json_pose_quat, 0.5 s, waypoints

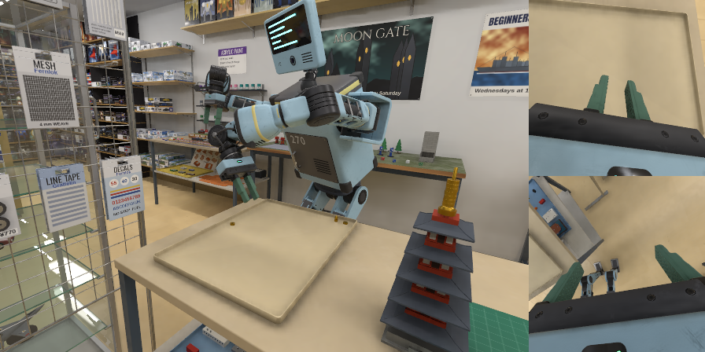R 438 -278 313, 17 0 -99, 0 -100 0, 110. L 564 241 129, -10 64 -77, 99 15 0, 27. Base. Camera 976 865 386, -58 -78 -25, -81 59 3
{"right": {"position": [0.438, -0.278, 0.313], "rotation": [0.002, -0.996, 0.002, -0.086], "gripper": 0.110}, "left": {"position": [0.564, 0.241, 0.129], "rotation": [0.260, -0.613, -0.712, -0.223], "gripper": 0.027}, "base": [0.000, 0.000, 0.000]}

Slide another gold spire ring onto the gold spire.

{"right": {"position": [0.438, -0.278, 0.314], "rotation": [0.002, -0.996, 0.002, -0.087]}, "left": {"position": [0.573, 0.144, 0.063], "rotation": [0.253, -0.628, -0.699, -0.229]}}
